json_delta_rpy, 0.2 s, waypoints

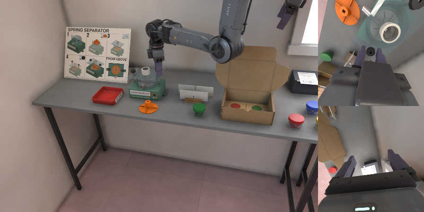R 304 -57 335, 28 19 -94, 89 -43 17, 94. L 339 496 136, 0 0 -100, 100 9 0, 33. Base. Camera -763 559 697, 82 -4 -57, -9 -99 -7

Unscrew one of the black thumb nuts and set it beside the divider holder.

{"right": {"position": {"x": -0.1, "y": 0.0, "z": 0.0}}, "left": {"position": {"x": 0.1, "y": 0.0, "z": 0.6}, "rotation": {"roll": 0.0, "pitch": 0.0, "yaw": -26.7}}, "base": {"forward": -0.1, "left": 0.1, "turn_left": 0.0}}
